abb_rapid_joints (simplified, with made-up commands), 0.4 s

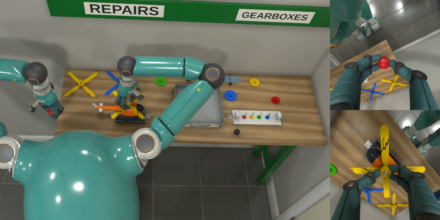R joints 145 84 -89 137 117 -84 -51, 349 -175 110, -1 0 -100, -68 74 0, 17, tips 0 -18 145, 12 17 146, -12 16 146. L joints 154 73 -77 138 -48 86 153, 280 115 176, 0 0 -100, 57 82 0, 17, tips 0 17 144, 12 -17 146, -12 -18 146. Torso joints 323. Base. Camera -440 -170 1342, 51 -10 -85, -9 -99 7
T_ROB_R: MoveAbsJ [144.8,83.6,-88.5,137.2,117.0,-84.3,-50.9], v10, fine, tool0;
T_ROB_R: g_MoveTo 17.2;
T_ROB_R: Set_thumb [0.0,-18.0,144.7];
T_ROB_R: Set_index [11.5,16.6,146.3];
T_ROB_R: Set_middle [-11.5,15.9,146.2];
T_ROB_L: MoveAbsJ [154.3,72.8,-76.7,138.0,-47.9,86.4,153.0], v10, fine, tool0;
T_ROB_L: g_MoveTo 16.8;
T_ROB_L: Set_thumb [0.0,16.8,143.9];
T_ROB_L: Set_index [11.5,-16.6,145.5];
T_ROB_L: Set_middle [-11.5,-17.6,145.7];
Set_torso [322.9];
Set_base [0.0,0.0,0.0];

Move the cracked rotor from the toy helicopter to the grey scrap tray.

T_ROB_R: MoveAbsJ [145.0,83.6,-88.3,137.0,117.3,-84.6,-51.0], v10, fine, tool0;
T_ROB_R: g_MoveTo 2.6;
T_ROB_R: Set_thumb [0.0,-8.0,141.7];
T_ROB_R: Set_index [11.5,8.8,144.5];
T_ROB_R: Set_middle [-11.5,9.0,144.2];
T_ROB_L: g_MoveTo 2.2;
T_ROB_L: Set_thumb [0.0,-8.8,131.1];
T_ROB_L: Set_index [11.5,3.9,137.3];
T_ROB_L: Set_middle [-11.5,5.4,135.8];
Set_base [-0.1,0.0,0.0];
